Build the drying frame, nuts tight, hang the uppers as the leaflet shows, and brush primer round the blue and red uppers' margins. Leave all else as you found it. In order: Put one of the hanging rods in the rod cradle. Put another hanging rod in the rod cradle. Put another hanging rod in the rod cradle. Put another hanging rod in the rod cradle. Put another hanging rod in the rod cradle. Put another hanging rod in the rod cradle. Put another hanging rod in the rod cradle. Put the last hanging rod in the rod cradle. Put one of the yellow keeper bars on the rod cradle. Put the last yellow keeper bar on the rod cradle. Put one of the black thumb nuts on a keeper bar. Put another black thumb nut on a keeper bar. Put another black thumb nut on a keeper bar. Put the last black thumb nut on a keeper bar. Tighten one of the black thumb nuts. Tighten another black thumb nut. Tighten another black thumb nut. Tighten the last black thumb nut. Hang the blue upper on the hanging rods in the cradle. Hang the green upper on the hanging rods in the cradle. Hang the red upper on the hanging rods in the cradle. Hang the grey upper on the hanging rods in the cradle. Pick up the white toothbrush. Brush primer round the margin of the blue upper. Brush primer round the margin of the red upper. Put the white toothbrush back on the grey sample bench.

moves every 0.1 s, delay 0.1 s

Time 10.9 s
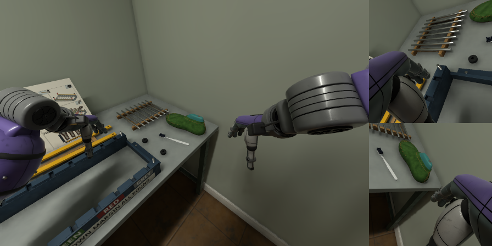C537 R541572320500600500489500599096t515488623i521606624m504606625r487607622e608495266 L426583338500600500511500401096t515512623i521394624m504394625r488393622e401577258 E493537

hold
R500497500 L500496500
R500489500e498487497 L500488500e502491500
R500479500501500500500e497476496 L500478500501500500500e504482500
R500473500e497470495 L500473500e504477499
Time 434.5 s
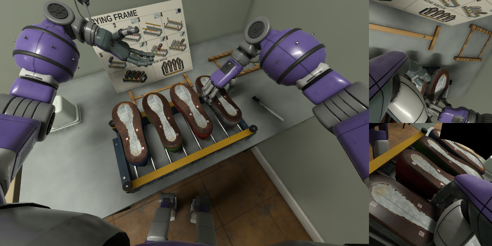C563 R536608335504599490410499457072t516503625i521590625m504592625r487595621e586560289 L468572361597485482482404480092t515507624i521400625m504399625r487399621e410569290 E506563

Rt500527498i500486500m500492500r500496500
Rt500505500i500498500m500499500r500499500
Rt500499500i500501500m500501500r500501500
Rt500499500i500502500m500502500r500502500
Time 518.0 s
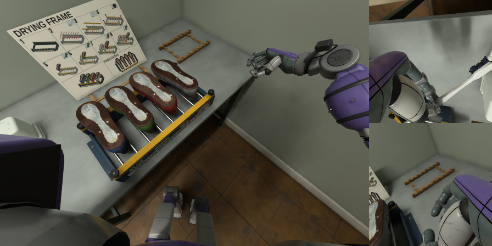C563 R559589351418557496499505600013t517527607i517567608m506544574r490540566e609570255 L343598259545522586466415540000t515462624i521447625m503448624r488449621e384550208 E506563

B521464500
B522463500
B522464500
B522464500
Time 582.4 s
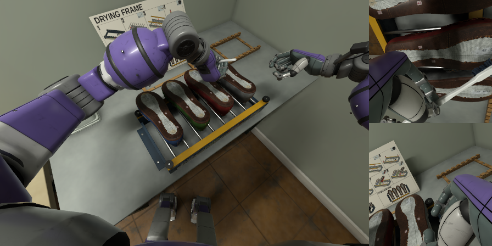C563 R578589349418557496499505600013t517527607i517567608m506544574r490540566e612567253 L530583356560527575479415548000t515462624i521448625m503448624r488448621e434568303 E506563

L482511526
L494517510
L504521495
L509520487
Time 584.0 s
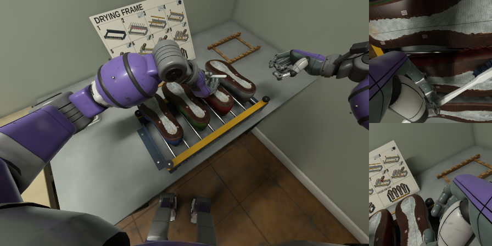C563 R578589349418557496498505600013t517527607i517567608m506544574r490540566e612567253 L526592344560527575479415547000t515463624i521448625m503448624r488447621e428575296 E506563

L524499479
L524500480
L524500478
L523500477
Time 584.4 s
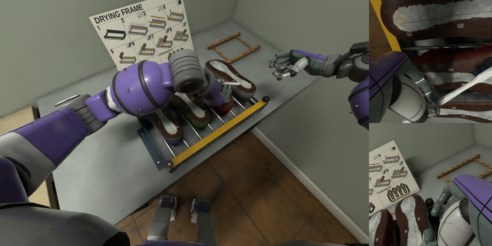C563 R578589349418557496498505600013t517527607i517567608m506544574r490540566e612567253 L535592335560527575479415547000t515463624i521448625m503447624r488447621e436578297 E506563

L522499476
L520498474
L517497473
L517497473e521508494
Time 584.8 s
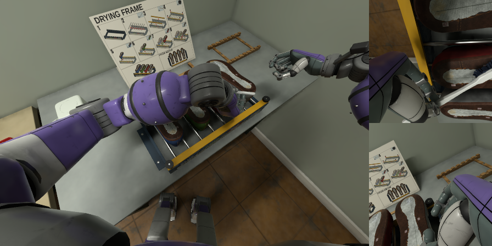C563 R578589349418557496498505600013t517527607i517567608m506544574r490540566e612567253 L545591325560527575479415547000t515463624i521449625m503447624r487447621e445580296 E506563

L518497475e523508494
L517497480
L515498485
L513499490t506464481
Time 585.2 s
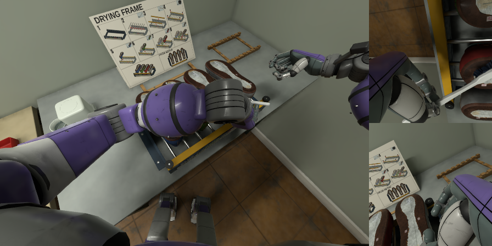C563 R578589349418557496498506600013t517527607i517567608m506544574r490540566e612567253 L552590314560527575479415547000t515463624i521449625m503447625r487447621e454583294 E506563

L512500493
L512500496
L513497498
L510484498
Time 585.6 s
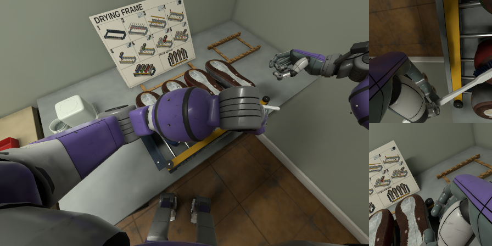C563 R578588349418557496498505600013t517527607i517567608m506544574r490540566e612567253 L557589311560527575479414547000t515463624i521449625m503447625r487446621e461583294 E506563

L504472497
L501477498
hold
hold
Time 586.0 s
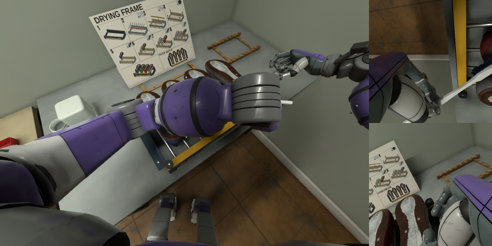C563 R578588349418557496498505600013t517527607i517567608m506544574r490540566e612567253 L560581310560527575479415548000t515462624i521448625m503448624r488448621e466579296 E506563

L500500501
L498499501
L490494505499496499500
L480489511498491499500
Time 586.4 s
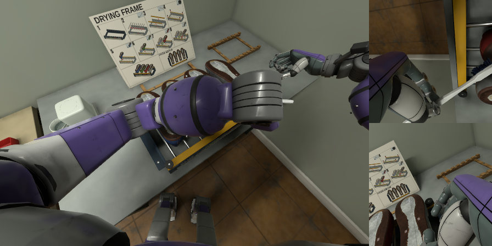C563 R578588349418557496498505600013t517527607i517567608m506544574r490540566e612567253 L560581310560527575479415548000t515462624i521448625m503448624r488448621e466579296 E506563

L471487520497486499500
L467487528497482498500e484494507
L465488531496481498500e478482516
L465488532496481498500e473471523
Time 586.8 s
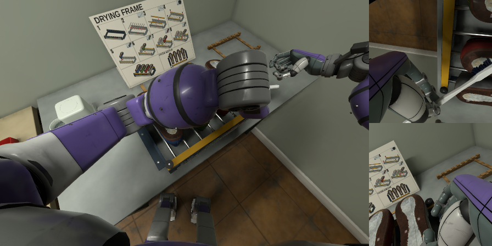C563 R578588349418557496498505600013t517527607i517567608m506544574r490540566e612567253 L548576318546529584468417546000t515462624i521448625m503448624r488448621e461578298 E506563

L465487532496481498500e472465524
L466487532496481498500e475470518
L465487532496481499500e481481510
L465487532496481499500e485489505
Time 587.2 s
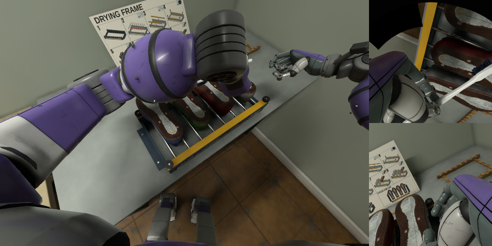C563 R578589349418557496498505600013t517527607i517567608m506544574r490540566e612567253 L532571332522533592453421540000t515462624i521448625m503448624r488448621e449565307 E506563

L465487532496480498500
L464487532497480498500
L464488529497481498500
L464489527497481498500
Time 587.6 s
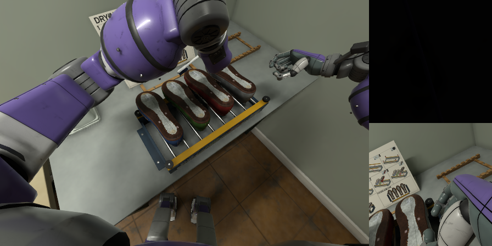C563 R578588349418557496499505600013t517527607i517567608m506544574r490540566e612567253 L516565346496538592441424529000t515462624i521448625m503448624r488448621e443561309 E506563

L463491524497481498500
L463492521497481497500
L463493518498481497500
L461493516498480497500e480487500
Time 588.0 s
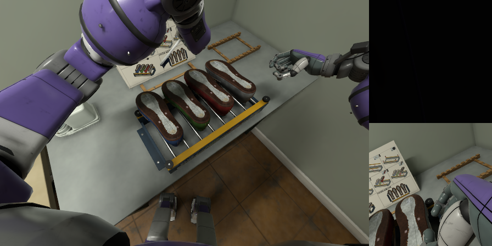C563 R578588349418557496499505600013t517527607i517567608m506544574r490540566e612567253 L499561356472544586432428515000t515462624i521448625m503448624r488448621e437558309 E506563

L460494514498481497500e475480500
L459495512498481497500e474480499
L459497510498481497500e478487497
L459497510498481497500e478485496
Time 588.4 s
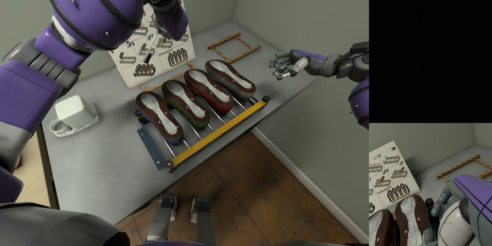C563 R578589349418557496498505600013t517527607i517567608m506544574r490540566e612567253 L481559362451548573427431497000t515462624i521448625m503448624r488448621e428551309 E506563

L459496510498481497500e480486495
L459497510498481497500e483490494
L460498508498481497500e482489494
L460498506498481497500e482488494
